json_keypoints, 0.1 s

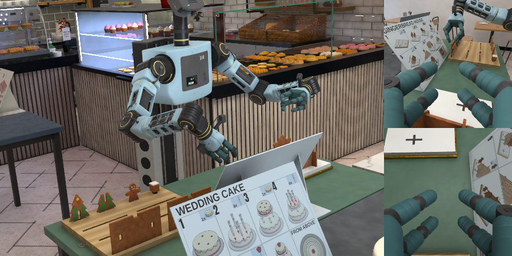R 490 -370 162, 17 62 -77, 96 -28 -1, 24, tips 19 -20 131, 19 20 131, -19 20 131, -19 -20 131. L 513 60 246, 0 -99 -15, -100 -1 1, 23, tips 18 20 131, 19 -20 131, -19 -20 131, -19 20 131. Base. Camera 1364 -1734 736, -57 77 -28, 81 58 -5
{"right": {"points": [469.6, -444.2, 254.1, 469.4, -364.0, 162.2, 511.3, -376.1, 161.9], "thumb": [18.6, -19.9, 131.2], "index": [18.6, 19.9, 131.4], "middle": [-18.6, 20.0, 131.2], "ring": [-18.6, -20.1, 131.1]}, "left": {"points": [512.3, 178.3, 263.6, 491.2, 59.5, 246.0, 534.6, 59.7, 245.8], "thumb": [18.3, 19.9, 131.0], "index": [18.6, -19.7, 131.3], "middle": [-18.6, -20.1, 131.1], "ring": [-18.6, 19.8, 131.1]}, "base": [0.0, 0.0, 0.000]}

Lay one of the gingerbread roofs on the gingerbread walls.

{"right": {"points": [469.5, -444.3, 254.1, 469.3, -364.0, 162.2, 511.2, -376.2, 161.9], "index": [18.6, 20.0, 131.4], "middle": [-18.6, 19.7, 131.2], "ring": [-18.6, -20.2, 131.1]}, "left": {"points": [512.2, 178.1, 263.7, 491.0, 59.3, 246.1, 534.6, 59.6, 245.9], "thumb": [18.3, 20.0, 131.0], "index": [18.6, -20.1, 131.2], "middle": [-18.6, -20.2, 131.0], "ring": [-18.6, 19.8, 131.0]}, "base": [-5.5, -55.4, 0.003]}
